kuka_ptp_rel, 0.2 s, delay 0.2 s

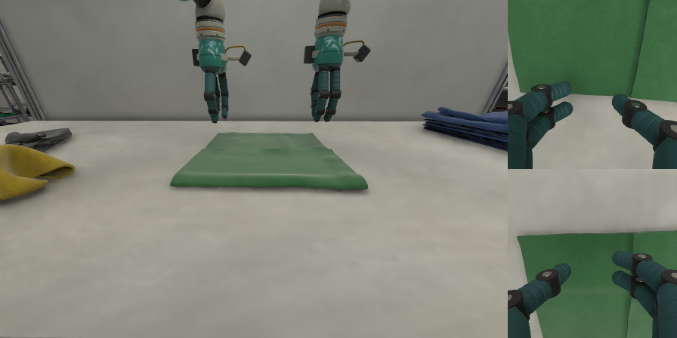R joints 110 47 -70 65 89 -94 -135, 636 -154 886, 1 -2 -100, -100 3 -2, 42, tips 0 -31 146, 12 28 147, -12 28 147. L joints 117 37 -80 54 -83 89 -140, 647 90 881, 1 0 -100, -100 4 -1, 40, tips 0 29 146, 12 -29 147, -12 -28 147. Torso joints 388. Base. Head 0 25. Camera 188 0 945, 91 0 -42, 0 -100 0

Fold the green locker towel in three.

R: PTP_REL {A1 0.00, A2 -0.10, A3 -0.02, A4 -0.22, A5 -0.01, A6 0.01, A7 -0.12}
R: GRIP(32.6)
R: SET_thumb({thumb_x 0.0, thumb_y -5.1, thumb_z 1.4})
R: SET_index({index_x 0.0, index_y 4.3, index_z 1.0})
R: SET_middle({middle_x 0.0, middle_y 4.1, middle_z 1.0})
L: PTP_REL {A1 0.00, A2 -0.22, A3 -0.01, A4 -0.44, A5 0.00, A6 0.01, A7 -0.22}
L: GRIP(36.4)
L: SET_thumb({thumb_x 0.0, thumb_y 3.0, thumb_z 1.0})
L: SET_index({index_x 0.0, index_y -1.5, index_z 0.5})
L: SET_middle({middle_x 0.0, middle_y -2.2, middle_z 0.5})
